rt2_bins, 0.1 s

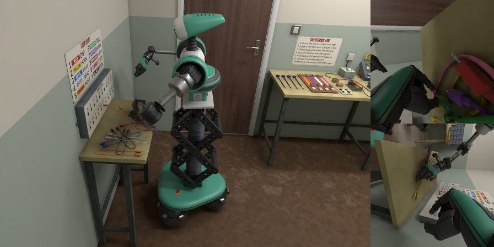R 430 -317 980, 71 25 -66, -34 94 -1, 10, tips 15 29 124, 15 65 126, 6 44 74, -10 40 66, -22 39 60. L 418 -64 812, 68 -30 -67, 41 91 0, 5, tips 15 -33 124, 15 -63 126, 6 -43 74, -10 -40 67, -22 -39 60. Base. Camera 35 1625 1768, 1 -85 -52, -100 -3 4

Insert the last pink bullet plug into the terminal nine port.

0 128 128 128 128 128 128 229 128 128 128 128 128 128 128 128 128 128 128 128 128 128 128 128 128 128 128 128 128 255 127 127 128 128 129 128 128 128 128 128 128 128 128 128 128 128 128 128
